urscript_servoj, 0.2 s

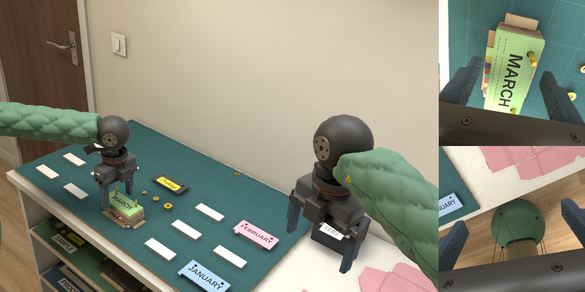R joints 107 39 -84 113 -71 100 -104, 651 -85 1090, 0 0 -100, 0 -100 0, 110. L joints -32 96 30 126 93 -85 -40, 558 499 867, 0 0 -100, 98 19 0, 70. Torso joints 524. Camera 144 -369 1606, 58 64 -51, 77 -64 6
servoj([1.8708, 0.6849, -1.4723, 1.9768, -1.2443, 1.7369, -1.8105]) # right
rq_move(0) # right
servoj([-0.5584, 1.6799, 0.5191, 2.1924, 1.6162, -1.4784, -0.6988]) # left
rq_move(93) # left
set_torso([0.524])

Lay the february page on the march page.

servoj([1.8704, 0.6858, -1.4723, 1.9770, -1.2447, 1.7365, -1.8112]) # right
servoj([-0.5411, 1.7174, 0.5331, 2.1858, 1.6599, -1.4838, -0.6881]) # left
